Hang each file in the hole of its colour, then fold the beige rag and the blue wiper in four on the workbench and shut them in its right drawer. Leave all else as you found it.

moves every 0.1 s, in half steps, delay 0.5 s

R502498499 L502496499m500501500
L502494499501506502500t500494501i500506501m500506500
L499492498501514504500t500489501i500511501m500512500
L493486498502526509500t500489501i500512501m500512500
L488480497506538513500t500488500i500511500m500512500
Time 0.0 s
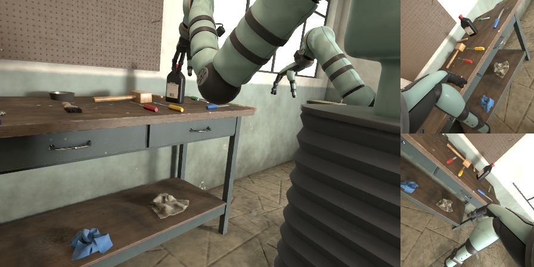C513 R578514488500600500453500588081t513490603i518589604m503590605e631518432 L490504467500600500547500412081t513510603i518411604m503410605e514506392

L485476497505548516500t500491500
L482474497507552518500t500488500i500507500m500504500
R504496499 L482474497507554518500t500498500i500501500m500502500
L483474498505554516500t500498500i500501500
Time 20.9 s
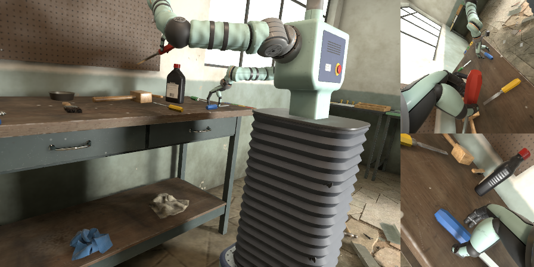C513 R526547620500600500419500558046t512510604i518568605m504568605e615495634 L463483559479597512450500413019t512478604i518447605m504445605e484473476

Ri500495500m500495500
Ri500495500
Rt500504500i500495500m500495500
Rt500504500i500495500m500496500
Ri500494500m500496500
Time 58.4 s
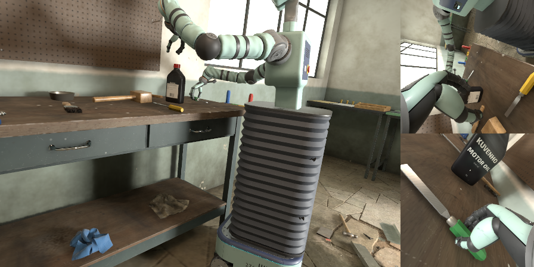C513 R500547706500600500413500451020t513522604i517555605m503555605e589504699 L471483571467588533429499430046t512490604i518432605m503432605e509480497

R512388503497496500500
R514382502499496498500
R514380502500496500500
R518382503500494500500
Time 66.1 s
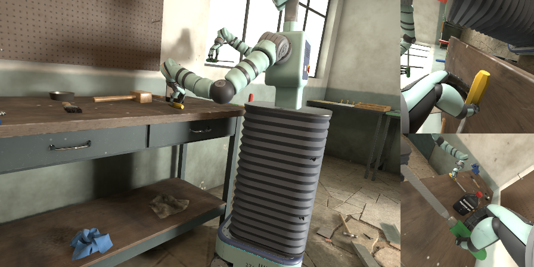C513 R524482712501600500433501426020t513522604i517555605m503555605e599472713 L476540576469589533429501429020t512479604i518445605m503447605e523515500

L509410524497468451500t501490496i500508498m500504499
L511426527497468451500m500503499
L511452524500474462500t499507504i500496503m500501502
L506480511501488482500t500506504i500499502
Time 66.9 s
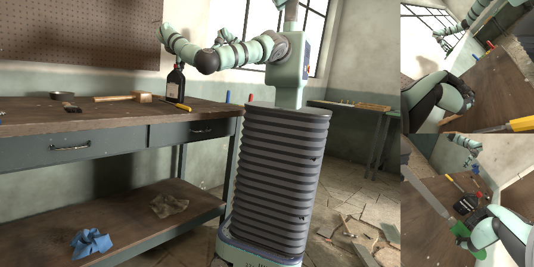C513 R524482712501600500433501426020t513522604i517555605m503555605e599472713 L480500585515596525474528408000t513463601i518456603m503454603e508491502

L504520489499508518500t500517500i500481500m500486500
L505538483499512531500t500519500i500480500m500483500
L504550476500518541500m500486500
L504556473500520548500
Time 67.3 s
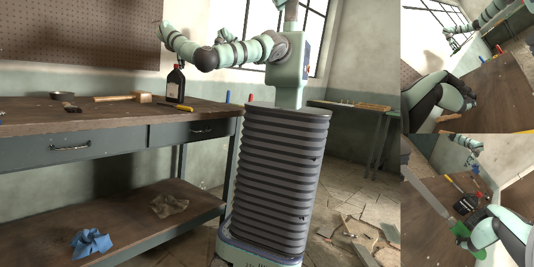C513 R524482712501600500433501426020t513522604i517555605m503555605e599472713 L480499586519595526478530407000t513467604i518455606m503455605e508491502

L504560473499520550500
L506560475497520548500
L504552476498518542500
L503538482499512531500
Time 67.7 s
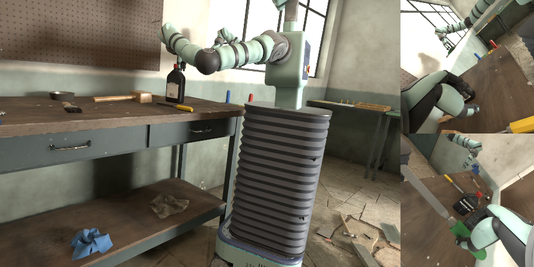C513 R524482712501600500433500426020t513522604i517555605m503555605e599472713 L480504584507597524469525408030t513482604i518438606m503441605e510494500

L503524488501508520500
hold
hold
L507508505
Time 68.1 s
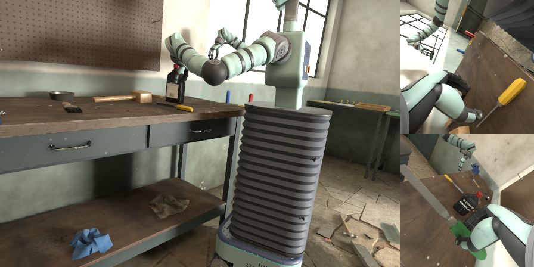C513 R524482712501600500433500426020t513522604i517555605m503555605e599472713 L480518579475594525449509415046t513490604i518431605m503431605e518503495

L514522514
L521538524e512534521
Rt499519494i501488496m500492497 L524554527e517544525
L519562521498500501500e522542521
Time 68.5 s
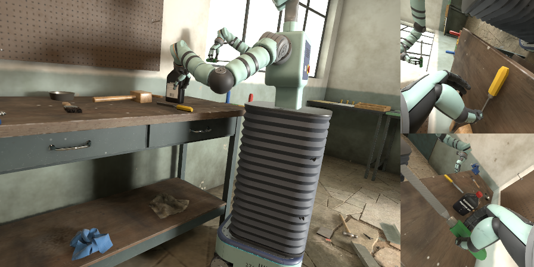C513 R524482712501600500433500426020t513522604i517555605m503555605e599472713 L480524576462588528442500418047t513490604i518431605m503431605e523509493

L513560513e522538518
L508554504500500500500e521532514
L503544498e519524511
Rt503519494i499490497 L500530497
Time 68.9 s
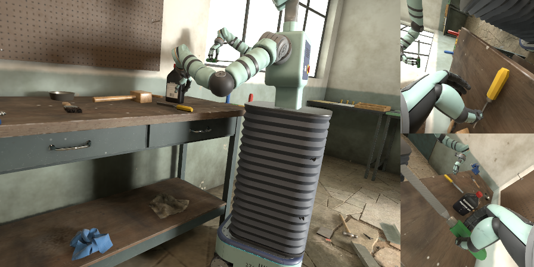C513 R524482712501600500433501426020t512522604i517555605m503555605e599472713 L483531581462588527442500418047t513490604i518431605m503431605e526515497

L502518499
hold
L502500496
Lt500496500i500503500m500503500
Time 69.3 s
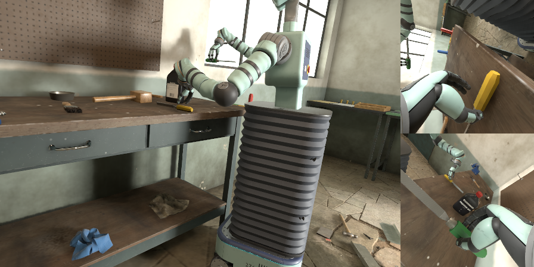C513 R524483712501600500433501426020t510522604i519554605m503555605e599472713 L485544583462588527442500418047t513490604i518431605m503431605e531522500

Lt500494500i500505500m500505500
Lm500505500
Lt500495500i500505500m500505500
Lt500496500i500505500m500505500
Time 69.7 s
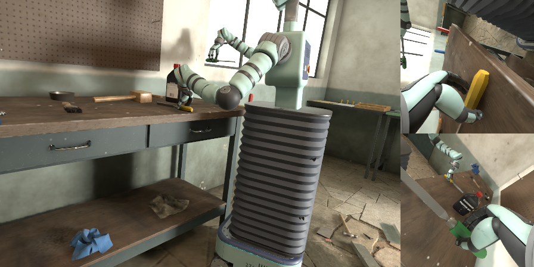C513 R524483712501600500433500426020t511522604i518554605m503555605e599472713 L485548583462588527442500418047t513490604i518431605m503431605e532524500

Li500505500m500505500
Lt500496500i500505500m500505500
Rt503520494i499489497 Li500505500m500505500
Lt500496500i500506500m500505500
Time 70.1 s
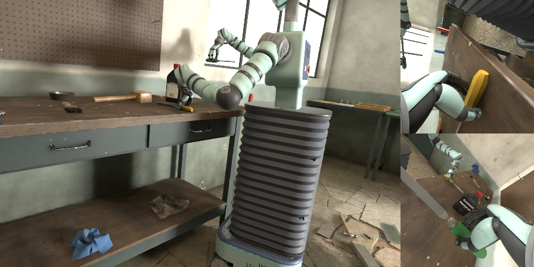C513 R524483712501600500433500426020t511522604i518554605m503555605e599472713 L485548583462588527442500418037t513485604i518435605m503436605e532524500

Lt500496500i500506500m500505500
Lt500499500i500506500m500505500
Lt500496499i500503499m500501499
Lt501487496i499507497m500502498
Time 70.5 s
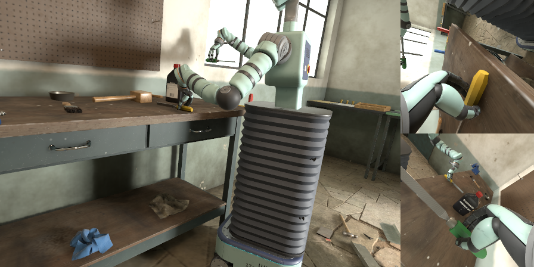C513 R524482712501600500433500426020t511522604i518554605m503555605e599472713 L485548583462588527442500418027t513481604i518441605m503442605e532524500

Lt502479494i499510496m500504498
Lt502479494i499512496m500506498
Li499513496m500507498
hold
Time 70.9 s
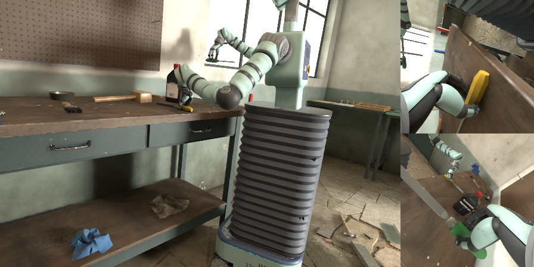C513 R524482712501600500433500426020t512522604i518555605m503555605e599472713 L485548583462588527442500418022t513481605i518446606m503446606e532524500

Li500514495
hold
L500496497
L500486497
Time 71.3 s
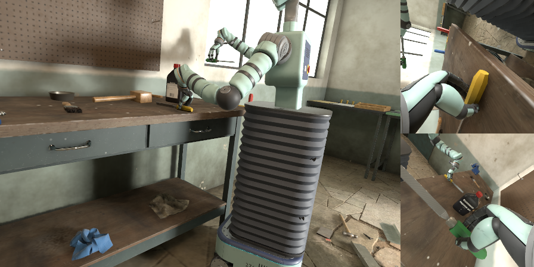C513 R524483712501600500433500426020t512522604i518555605m503555605e599472713 L485548583462588527442500418020t513478604i518446605m503445605e532524500

L502472499
L500452500500498497500
L501432502501496492500
L501414504501490482500
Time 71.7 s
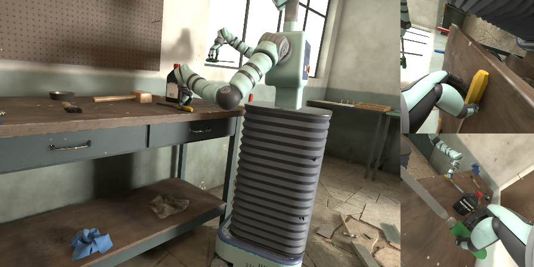C513 R524482712501600500433500426020t512522604i518555605m503555605e599472713 L485548583462588527442500418020t513478604i518446605m503446605e532524500

L499402508500484472500e447444504
L499392511503478462500
Rt504520494 L500388516502472455500
L501394517501470453500
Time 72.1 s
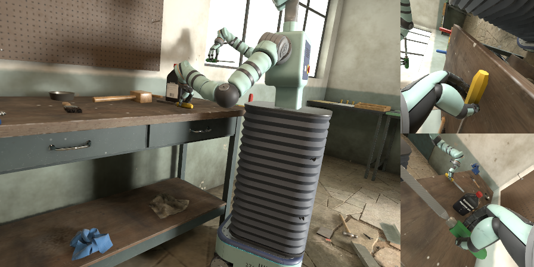C513 R524482712501600500433500426020t512522604i518555605m503555605e599472713 L485540583463589526443501418020t513478604i518446605m503446605e527518498

L501406517503472452500
L501424520503472452500
L500440523501472453500
Rt500520494i499488496 L503452526501472453500
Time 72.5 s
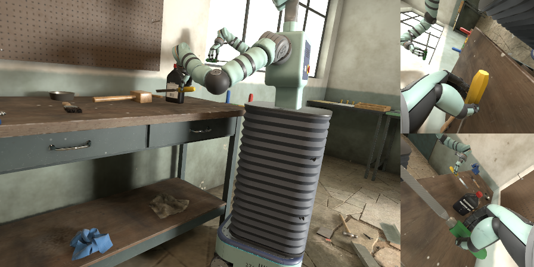C513 R524483712501600500433501426020t512522604i518555605m503555605e599472713 L486519586482596523457514411020t513478604i518446605m503446605e515504499

L504460525503470452500
L503462523504470453500
L503460523502472455500e491494515
L506462523501472453500
